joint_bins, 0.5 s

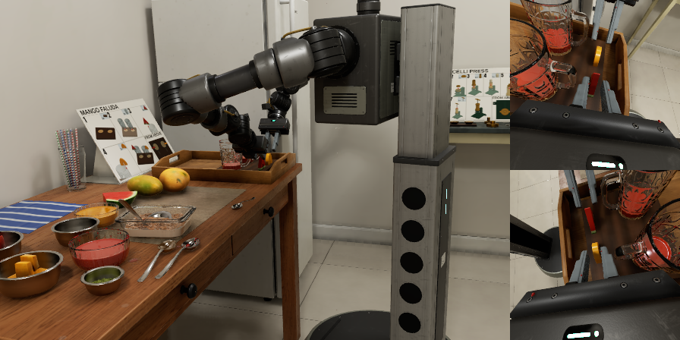R joints 91 42 -118 99 -33 27 -131, 492 -164 843, -16 65 -74, 97 24 0, 22. L joints 73 27 -106 112 -14 -17 -106, 464 -45 838, 19 -80 -58, -97 -23 0, 22. Torso joints 694. Base. Camera -450 1327 1178, 55 -80 -23, -83 -55 -4

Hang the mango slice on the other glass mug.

119 122 129 125 132 121 128 52 122 119 128 116 131 129 124 52 128 128 128 128
